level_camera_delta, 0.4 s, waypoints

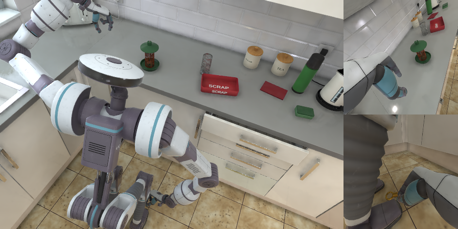R -72 1827 666, -52 81 -27, -44 1 90, 0, tips 21 51 153, 25 67 155, 9 54 91. L -356 813 1336, 1 100 -1, -87 0 -49, 24, tips 21 -28 154, 22 -89 155, 9 -54 93. Camera 1958, 5 76 64, 100 -6 0

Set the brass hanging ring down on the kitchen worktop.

R471503505514477476516t500481500i498517500m500500502 L500500500500500500501t500500500i500500500m500500500
